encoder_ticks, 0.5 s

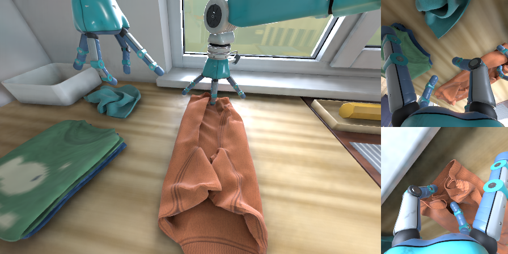R joints 76 13 -72 43 79 -79 -130, 567 -74 24, -1 1 -100, -99 11 2, 39, tips 0 -26 123, 97 0 108, 0 26 123, -96 0 108. L joints 99 48 -99 100 -79 67 60, 460 156 144, 0 0 -100, 99 -14 0, 44, tips 0 29 123, 95 0 109, 0 -28 123, -93 0 111. Torso joints 400. Base. Head 0 42. Camera 161 0 258, 74 0 -67, 0 -100 0
2914,2198,1224,2538,2943,1152,572,39,0,-26,123,97,0,108,0,26,123,-96,0,108,3175,2593,918,3190,1151,2814,2726,44,0,29,123,95,0,109,0,-28,123,-93,0,111,400,0,0,2048,2049,2526

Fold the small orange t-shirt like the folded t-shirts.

2910,2188,1223,2522,2940,1158,561,39,0,-26,123,97,0,108,0,26,123,-96,0,108,3175,2593,918,3190,1151,2814,2726,44,0,28,123,97,0,108,0,-28,123,-96,0,108,400,0,0,2048,2048,2527
